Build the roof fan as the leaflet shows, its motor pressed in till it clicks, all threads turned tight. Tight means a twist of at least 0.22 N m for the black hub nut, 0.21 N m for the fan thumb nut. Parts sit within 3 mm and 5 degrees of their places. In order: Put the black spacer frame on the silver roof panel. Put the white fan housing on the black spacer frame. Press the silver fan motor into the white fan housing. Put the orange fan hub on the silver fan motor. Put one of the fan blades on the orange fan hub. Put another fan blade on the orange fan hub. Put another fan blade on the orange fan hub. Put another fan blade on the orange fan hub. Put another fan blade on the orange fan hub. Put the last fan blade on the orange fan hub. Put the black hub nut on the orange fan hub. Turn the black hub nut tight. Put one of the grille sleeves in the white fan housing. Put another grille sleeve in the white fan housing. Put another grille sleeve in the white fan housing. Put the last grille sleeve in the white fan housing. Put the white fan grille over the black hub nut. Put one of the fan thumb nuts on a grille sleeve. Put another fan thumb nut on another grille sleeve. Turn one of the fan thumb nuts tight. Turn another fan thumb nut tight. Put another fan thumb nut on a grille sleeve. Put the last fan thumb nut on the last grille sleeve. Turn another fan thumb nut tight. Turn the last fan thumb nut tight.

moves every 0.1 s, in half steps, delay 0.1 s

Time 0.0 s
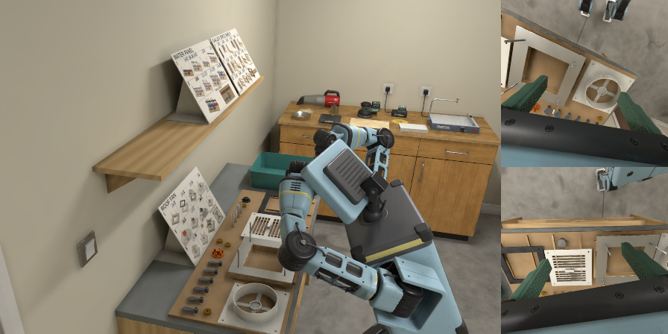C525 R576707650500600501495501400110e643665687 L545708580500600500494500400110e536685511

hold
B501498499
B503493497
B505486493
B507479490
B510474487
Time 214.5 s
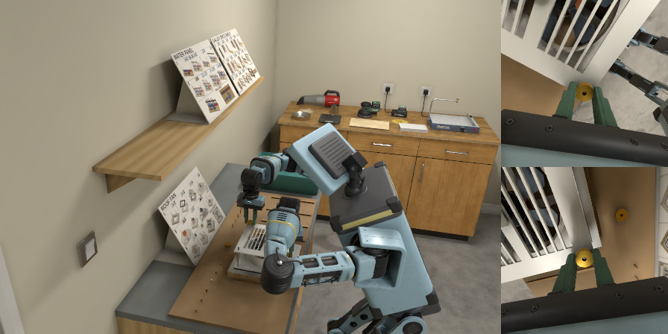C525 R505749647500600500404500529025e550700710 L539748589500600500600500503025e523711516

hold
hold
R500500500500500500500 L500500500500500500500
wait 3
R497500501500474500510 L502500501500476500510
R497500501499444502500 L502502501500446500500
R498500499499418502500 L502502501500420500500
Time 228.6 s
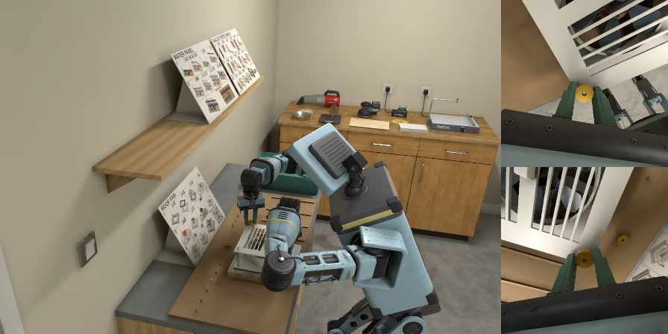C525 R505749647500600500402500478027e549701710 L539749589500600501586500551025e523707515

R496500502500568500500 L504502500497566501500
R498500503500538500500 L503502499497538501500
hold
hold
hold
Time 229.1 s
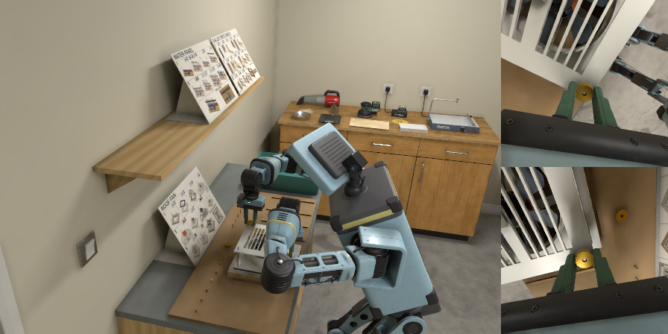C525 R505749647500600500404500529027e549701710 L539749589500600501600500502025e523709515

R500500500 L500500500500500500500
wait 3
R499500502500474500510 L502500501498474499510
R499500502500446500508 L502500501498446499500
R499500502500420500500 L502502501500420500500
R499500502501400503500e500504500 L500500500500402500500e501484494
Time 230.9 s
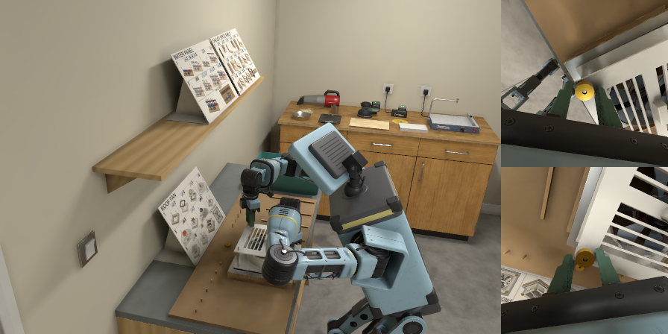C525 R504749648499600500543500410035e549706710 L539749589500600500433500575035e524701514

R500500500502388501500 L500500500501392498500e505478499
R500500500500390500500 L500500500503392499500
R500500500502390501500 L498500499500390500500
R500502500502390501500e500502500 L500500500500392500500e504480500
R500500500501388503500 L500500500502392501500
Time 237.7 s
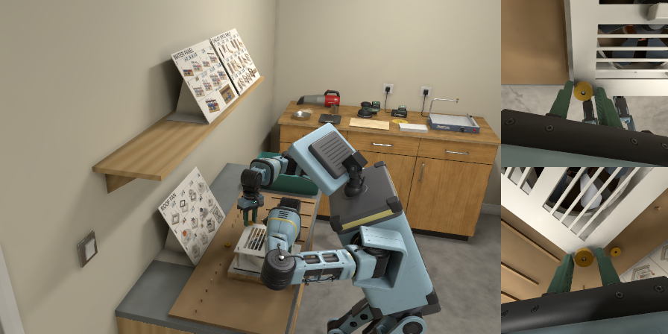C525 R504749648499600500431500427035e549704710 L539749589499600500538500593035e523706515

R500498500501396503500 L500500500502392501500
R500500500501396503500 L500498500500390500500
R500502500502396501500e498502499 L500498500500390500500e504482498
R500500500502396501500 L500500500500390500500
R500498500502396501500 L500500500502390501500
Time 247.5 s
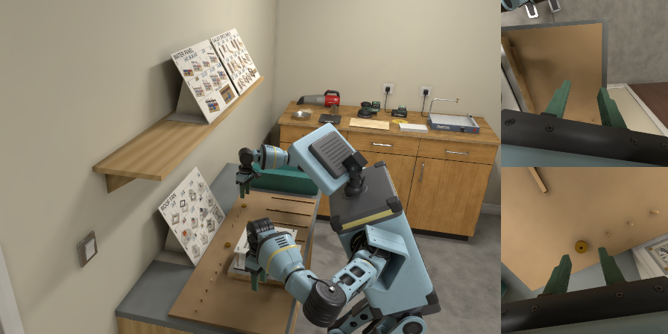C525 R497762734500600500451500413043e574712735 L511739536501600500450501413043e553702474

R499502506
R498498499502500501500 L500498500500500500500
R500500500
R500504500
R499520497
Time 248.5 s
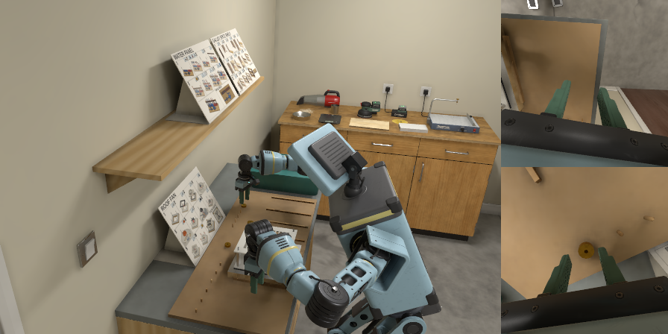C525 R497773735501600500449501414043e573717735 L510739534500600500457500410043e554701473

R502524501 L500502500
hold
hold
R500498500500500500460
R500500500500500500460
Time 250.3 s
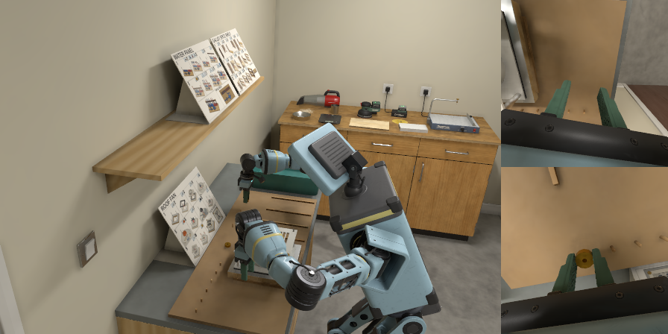C525 R500768730499600501483501401025e577715737 L501740553501600500455500411043e539698489

R527476460498414499500e520490510 L449504614501504503500
R527478460498414499500e512492507 L449502614501504503500
R527478460500414500500 L448502611502504501500
R528478458500414500500 L448504611500504500500e468498621
R525474459500414500500 L448502611499504502500e480492628
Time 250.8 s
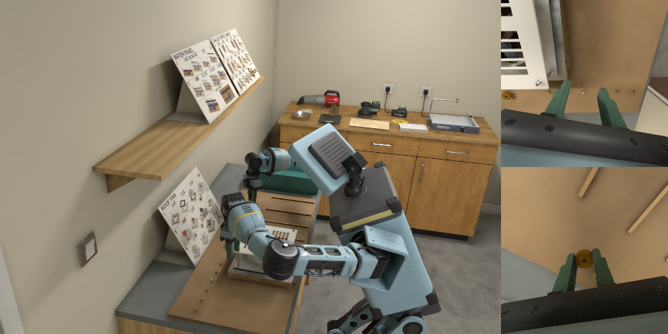C525 R507762720500600500560500420025e582713740 L487740584501600500452500412043e524697518

R527478460500414500500 L453502607501504503500e490498628
R527480460500414500500 L458502596502504501500e499502621
R527478460500414500500 L465500572
R526476457500414500500 L475500548501502503500
R526474457500414500500 L488500523
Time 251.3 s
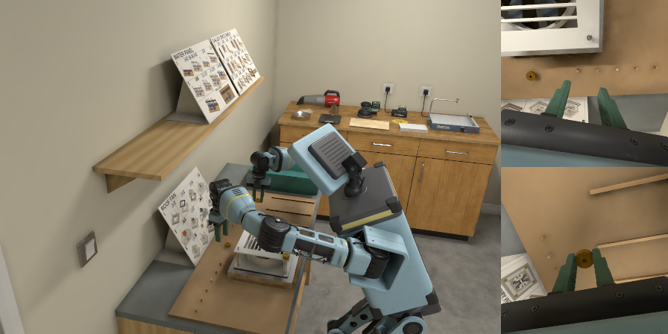C525 R515756709500600500599500488025e584711741 L475741610501600500449501414043e522696551

R528476458500414500500e504488500
R527478460500416500500e498488499
R525478459500416500500e498490499 L498498499
R528482461501414498500e495494497
R525472459499414502500
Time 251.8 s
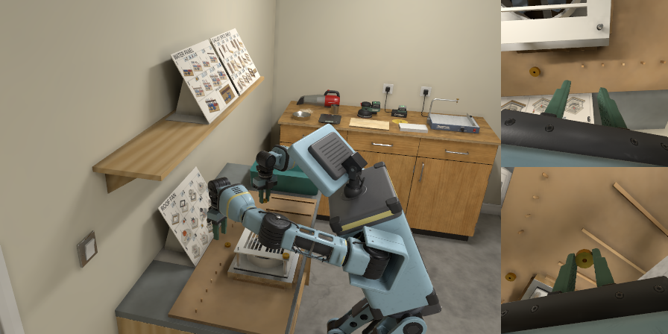C525 R522750698501600500578499563025e584710741 L474742613501600500449500414043e522698556

R528482458500414500500
R527478460500414500500
R525478464500420500500
R523482467500430500500
R516486474500446500500e491488495
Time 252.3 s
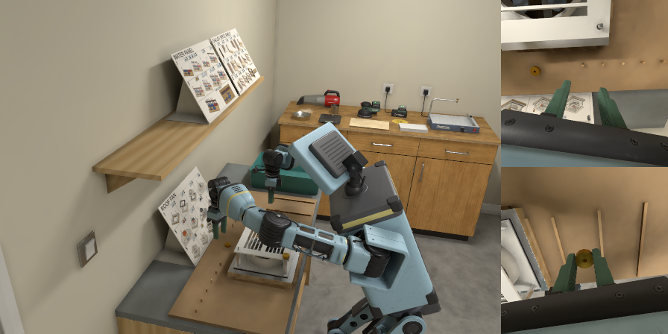C525 R529744688500600501510499599025e583708740 L473741614500600500449500414043e523696556

R511490481500462500500e495490497
R506494490500480500500
hold
hold
hold
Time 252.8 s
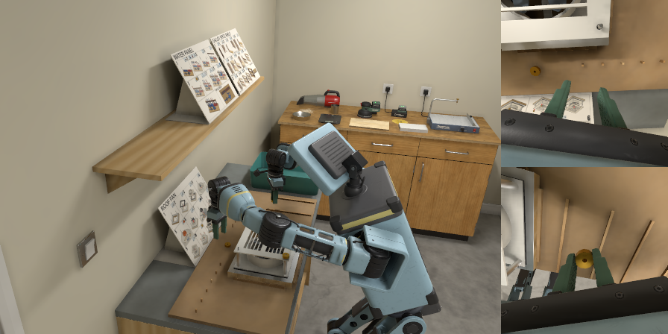C525 R532741684500600501480499598025e581706739 L473741614500600500449500414043e523696556

B500500495
B500500482
B499501463
B499501448
B499501442
B499501444
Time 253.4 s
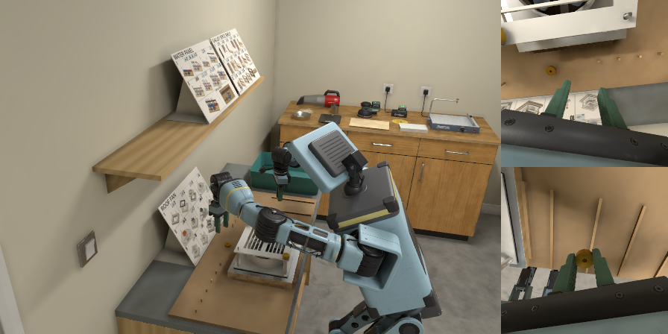C525 R540741692500600501489499599025e595706743 L475741628500600500441500419043e519696566

B499501454
B499501470
hold
hold
hold
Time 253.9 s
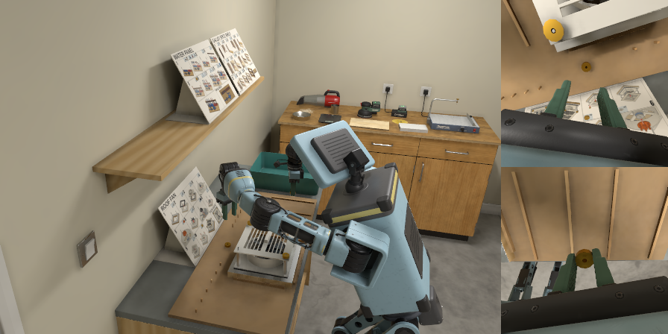C525 R555741703500600501504499600025e616706745 L482741649500600500430500429043e516696581

hold
hold
hold
hold
L500518500
L497540501
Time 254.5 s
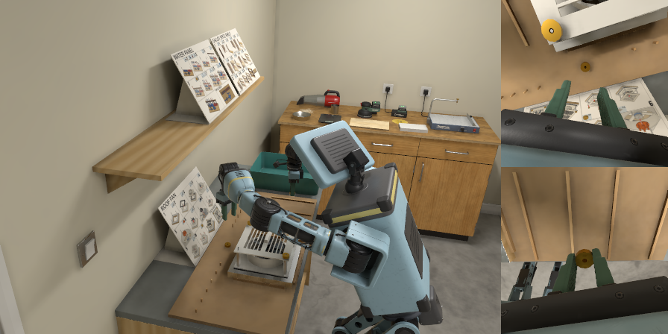C525 R555741703500600501503499600025e615706745 L481741648500600500430500428043e516696580

L497568501
L496586502
L496600500
L496602500e495548497
L497588501
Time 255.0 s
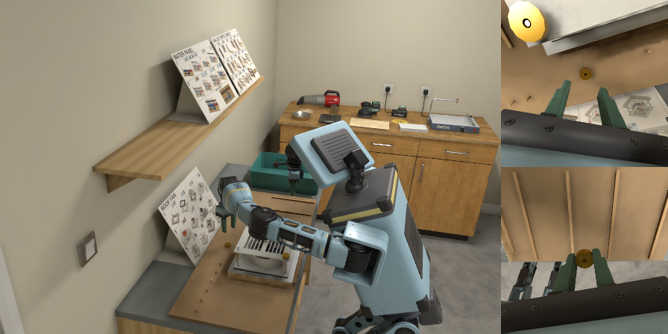C525 R555741703500600501503499600025e615706745 L480759648500600500430500428043e513707579

L499568502
L500552500
L500538500499500502500
L500520500
L500506500
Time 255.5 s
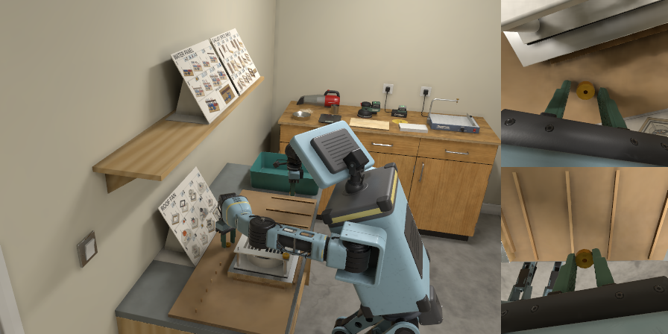C525 R554741703500600501503499600025e615706745 L480777648500600500431500428043e514716580

hold
L500500500500500500460
L500500500500500500460
L500500500500500500460
L500500500500500500472
hold
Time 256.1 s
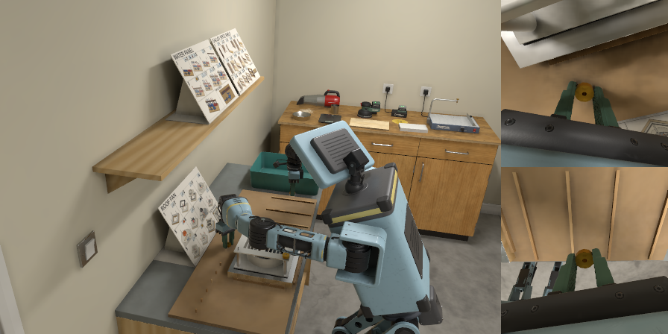C525 R555741703500600501503499600025e615706745 L480778648500600500431500428027e514716580

hold
R500498481500494500500 L500480500
R497498458500484500500 L501456498500496500500
R495496431500474500500 L502426492500482500500e496456488
R494496410500468500500 L504408482500466500500e493446473
R494494395500462500500 L508402467502442501500e487442459
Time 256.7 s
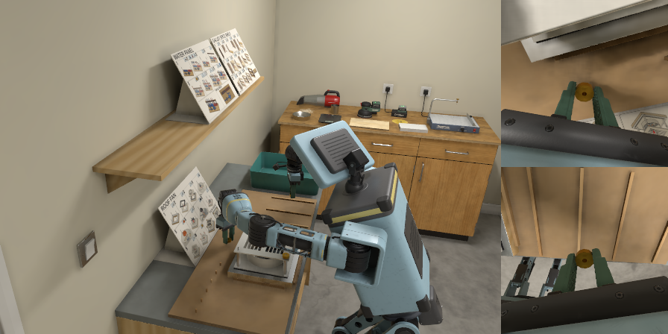C525 R554741695500600501492499600025e610706743 L480769648500600500435500424027e513711579

R493494388498458499500 L512410458503422499500e487444448
R493494385498458499500 L511424451501414498500
R494494386499458502500e412482441 L514438447501414498500
R496494385499456502500e415480436 L516450444500412500500
R494494386498458499500e415484424 L517460438500412500500
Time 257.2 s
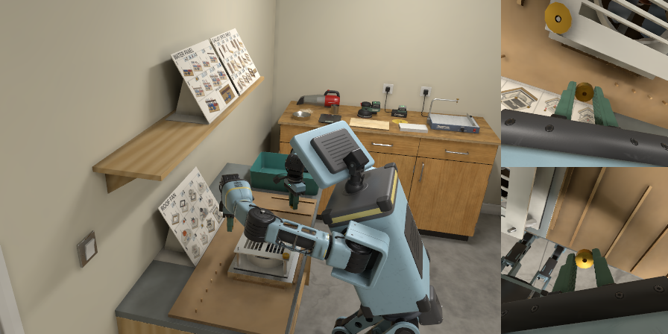C525 R552740665500600501456499590025e587702732 L483747636500600500497500400027e510697565

R495496394498462499500e424490425 L520474433500412500500
R494494407497466501500e440488430 L519476427502412501500
R496498430500474500500 L522488422500412500500
R497496451499482502500 L521484424502412501500e508480418
R499498476499490502500 L521490428500416500500e512480423
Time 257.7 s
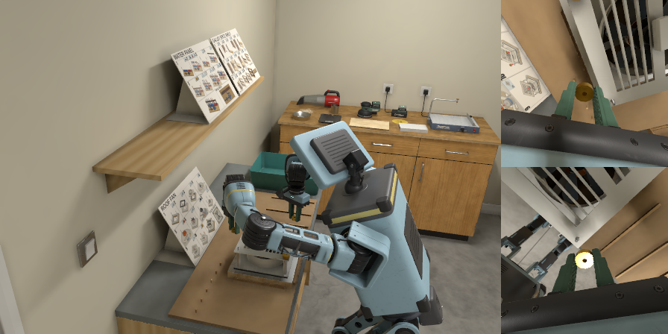C525 R551738639500600501429500570025e568698713 L489740617500600500571500430027e509692544

L518488436501426498500e514484431
L514492450500442500500
L511496467500460500500
L505496484500480500500
hold
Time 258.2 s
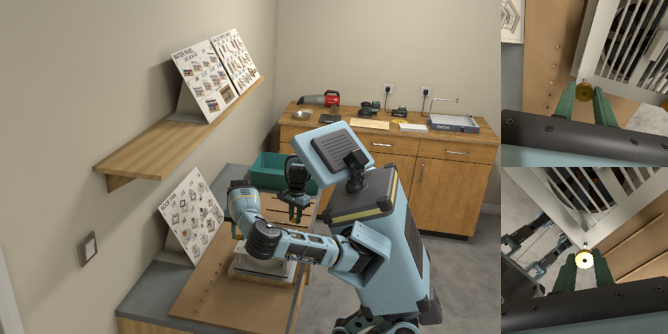C525 R551738636500600500426500567025e567698710 L493738602500600500599500483027e512688528

L500500500
L500500500
R500502500 L500502500
R498516499 L498516499
R496532500 L497530501
R497536501 L497534501
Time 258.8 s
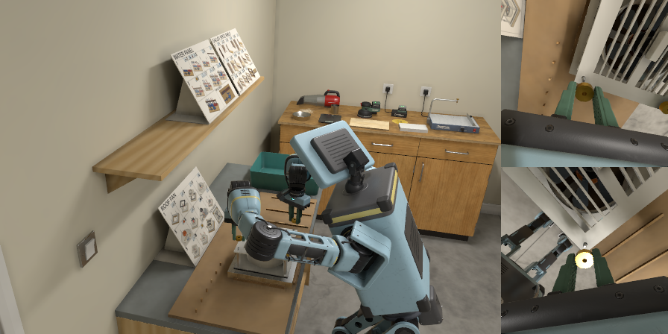C525 R551739636499600500426500567025e567698710 L494739601500600500599500485027e512689528

R499528502 L497528501
R500516500 L500516500
hold
hold
L500500500
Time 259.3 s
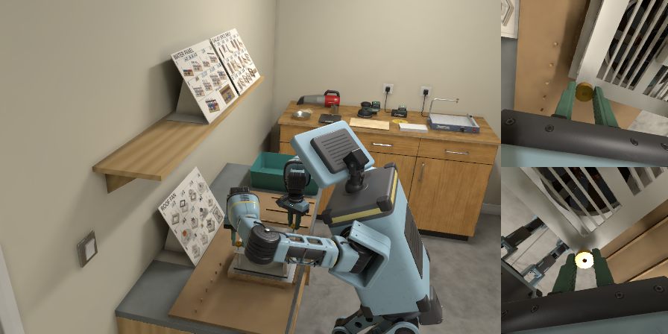C525 R550746636500600500426500567025e566702711 L493745602500600500599500485027e511692527

hold
R500504500 L500504500
R500508500 L500508500
R500510500 L500510500
R500510500501500498500 L500510500
R500512500 L500510500
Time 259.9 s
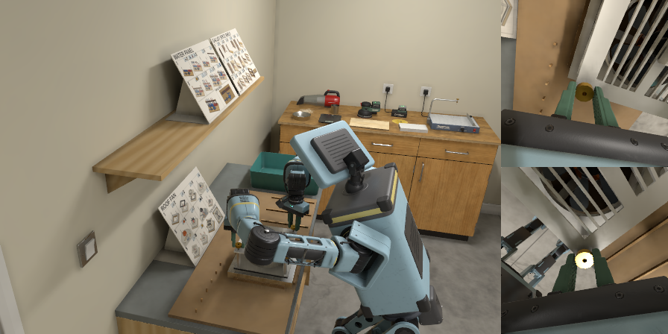C525 R550747636500600500426500567025e566703711 L493746602500600500599500485027e511692527

R499510502 L500510500
R499510502 L500510500
R499510502 L501510503
R499500502 L499500502
hold
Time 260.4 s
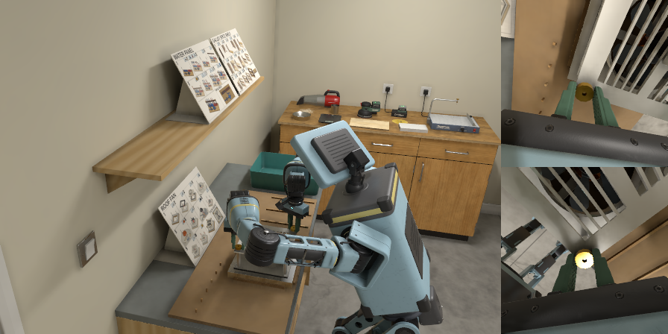C525 R550748636500600500426500567025e566704711 L493748601500600500599500486027e511693527

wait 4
L501500503
L502504504
L501508505
hold
L499500502
hold
hold
L501500503
hold
hold
R499500502500524500500 L501500503500526500500
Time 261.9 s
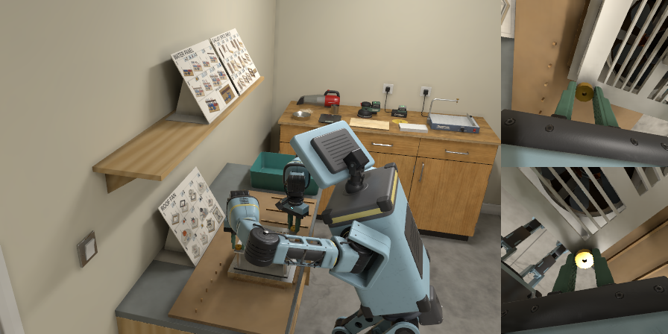C525 R550748636501600500426500567025e566704711 L493748601500600500599500486027e511694527

R499500502500550500500 L501500503498554499500
R499500502500576500500 L501500503499580497500
R499500502501594498500e505482503 L501500503499600497500e501508498
R499500502501602498500 L501500503499608497500
R500500500501602498500 L501500503498610499500
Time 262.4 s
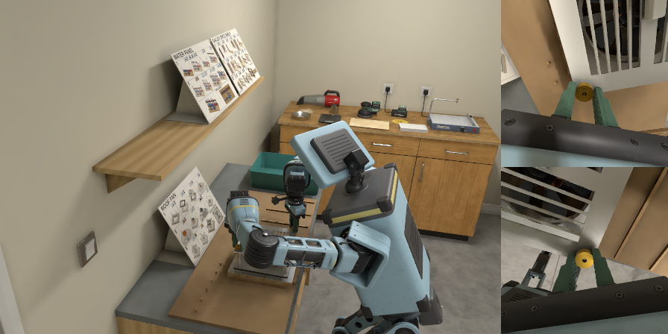C525 R550749636500600500478500598025e566702711 L493748601500600500570500429027e511695527

R500500500501604498500e504478500 L501500503498612499500
R500500500501604498500 L501500503499612497500
R500500500501604498500 L500500504499612497500
R500500500501604498500 L500500504498612499500e498504503
R498500499501602498500e503476495 L500500504500612500500
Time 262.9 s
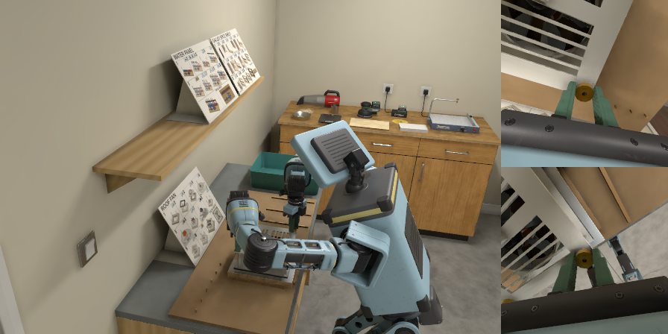C525 R550749636500600500568500573025e568697711 L493748601500600500476500403027e510699527

R498500499501602498500 L501500503500612500500
R498500499499604497500 L501500503498612499500
R498500499499604497500e505478496 L501500505498610499500
R498500499501604498500 L501500505498612499500e499504502
R497500501501604498500 L501500505501612498500
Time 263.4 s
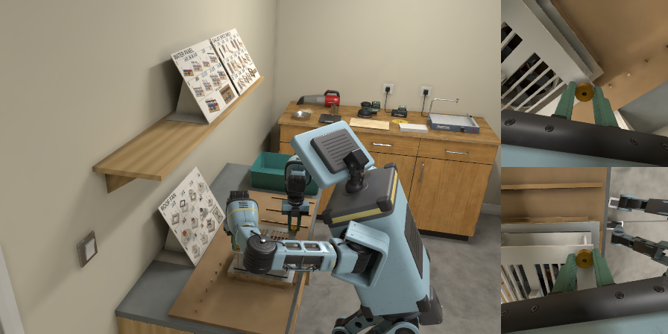C525 R551749636500600500599500487025e569692711 L493748601500600499405500470027e509701527

R496498500499604497500 L502502504501612498500
R496498500498604499500e506478494 L502502504501612498500
R496498500500604500500 L504502505499612497500
R496498500500604500500e509472494 L504502505499612497500e500506504
R496498500500604500500 L504502505499612497500
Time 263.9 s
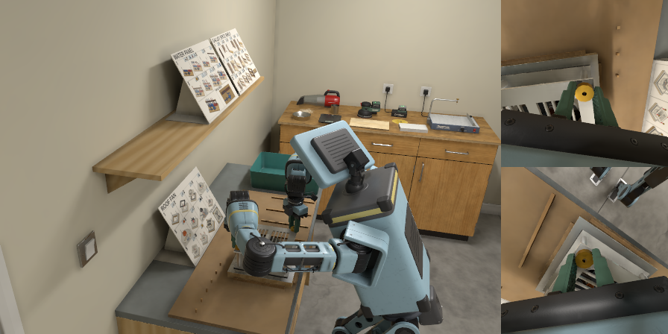C525 R551749636501600501545500411025e571685710 L493748601499600500425500566027e509703527

R496498500500604500500 L504502505499612497500
R495498501500604500500e510470492 L504502505499612497500e499504502
R495498501500604500500 L505502503499612497500
R495498501500604500500 L505502503499612497500
R495498501500604500500e512468488 L505502503498612499500
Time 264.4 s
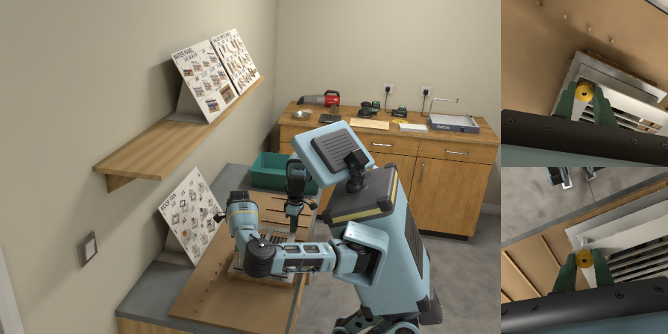C525 R551749636501600500452501412025e573678708 L493748601499600500517500599027e509704527

R495498501500604500500 L505502503498612499500
R495498501500600500500 L505502503497610498500e499502506
R495498501500584500500 L503502502497592498500
R495498501500564500500 L503502502499568497500
R495498501500536500500 L503502502501538498500
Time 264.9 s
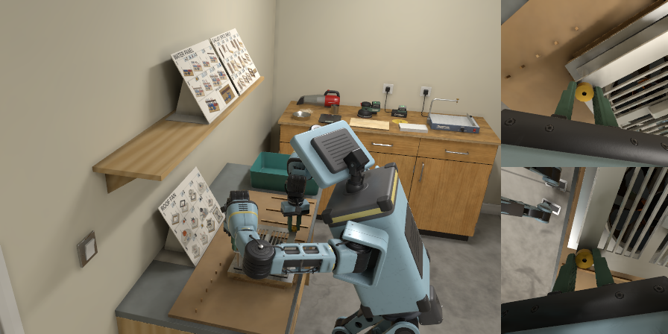C525 R551749636501600500402501479025e576671705 L493748601499600500589501546027e509706528

hold
L503502502499504497500
hold
hold
R495498501502474501510e499502502 L503502502501476498510
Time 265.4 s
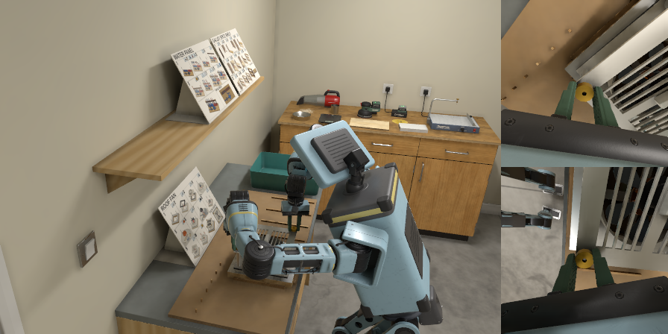C525 R551749636501600500401501489025e576669705 L493748601500600500593500536027e509707528

R495498501502446501500 L503502502501448498508
R497498501500420500500 L502502501500420500500e501492498
R500500500500402500500e490528513 L500500500500400500500
R502500501500394500500 L500498500502392501500
R501500498500392500500 L501498498502390501500e501494498
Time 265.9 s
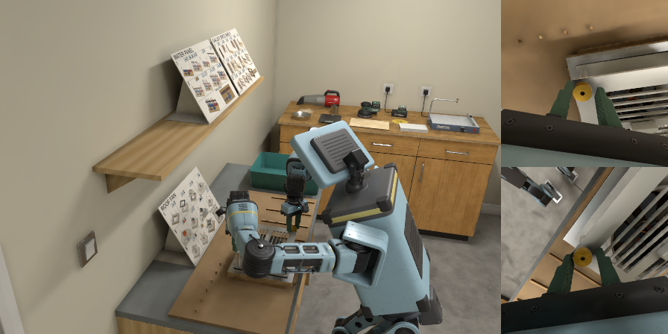C525 R550749636501600500427501432035e575674706 L493748602500600500552500585035e509705528

R500500500499392502500 L500498500500388500500
R500500500499392502500e490526508 L498500499500388500500e499490502
R502502501500392500500 L500500500500390500500
R501500498502390501500 L500498500501390503500
R500502500501392503500e492524505 L500500500502390501500e501490498
